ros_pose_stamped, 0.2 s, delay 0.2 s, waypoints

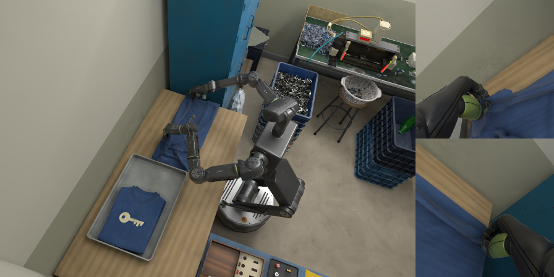R 692 -229 838, 12 1 -99, 98 15 12, 0, tips 15 49 120, 17 60 126, 4 54 124, -13 51 122, -28 53 110. L 635 179 919, 27 6 -96, -94 -20 -28, 0, tips 19 -46 121, 23 -61 126, 4 -55 124, -13 -51 121, -28 -53 109. Base. Camera 29 1009 2490, 20 -50 -84, -86 -50 9
right_pose: {position: {x: 0.6922, y: -0.2289, z: 0.8375}, orientation: {x: 0.651, y: 0.757, z: 0.042, w: 0.044}}
right_gripper: {position: 0.0000}
right_thumb: {thumb_x: 0.0151, thumb_y: 0.0492, thumb_z: 0.1202}
right_index: {index_x: 0.0172, index_y: 0.0595, index_z: 0.1259}
right_middle: {middle_x: 0.0035, middle_y: 0.0537, middle_z: 0.1237}
right_ring: {ring_x: -0.0126, ring_y: 0.0510, ring_z: 0.1218}
right_little: {little_x: -0.0279, little_y: 0.0529, little_z: 0.1097}
left_pose: {position: {x: 0.6352, y: 0.1787, z: 0.9189}, orientation: {x: -0.769, y: 0.624, z: -0.086, w: 0.110}}
left_gripper: {position: 0.0000}
left_thumb: {thumb_x: 0.0190, thumb_y: -0.0462, thumb_z: 0.1213}
left_index: {index_x: 0.0227, index_y: -0.0607, index_z: 0.1265}
left_middle: {middle_x: 0.0039, middle_y: -0.0551, middle_z: 0.1241}
left_ring: {ring_x: -0.0129, ring_y: -0.0511, ring_z: 0.1213}
left_little: {little_x: -0.0275, little_y: -0.0530, little_z: 0.1089}
base: {forward: 0.0000, left: 0.0000, turn_left: 0.000}

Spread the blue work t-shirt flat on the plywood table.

right_pose: {position: {x: 0.6967, y: -0.2286, z: 0.8335}, orientation: {x: 0.650, y: 0.757, z: 0.046, w: 0.044}}
right_thumb: {thumb_x: 0.0190, thumb_y: 0.0695, thumb_z: 0.1090}
right_index: {index_x: 0.0195, index_y: 0.0376, index_z: 0.1169}
right_middle: {middle_x: 0.0043, middle_y: 0.0487, middle_z: 0.1215}
right_ring: {ring_x: -0.0126, ring_y: 0.0519, ring_z: 0.1218}
right_little: {little_x: -0.0278, little_y: 0.0538, little_z: 0.1097}
left_pose: {position: {x: 0.6414, y: 0.1800, z: 0.9149}, orientation: {x: -0.768, y: 0.625, z: -0.086, w: 0.108}}
left_thumb: {thumb_x: 0.0193, thumb_y: -0.0689, thumb_z: 0.1091}
left_index: {index_x: 0.0195, index_y: -0.0401, index_z: 0.1177}
left_middle: {middle_x: 0.0043, middle_y: -0.0487, middle_z: 0.1207}
left_ring: {ring_x: -0.0129, ring_y: -0.0519, ring_z: 0.1213}
base: {forward: -0.0047, left: -0.0004, turn_left: 0.000}
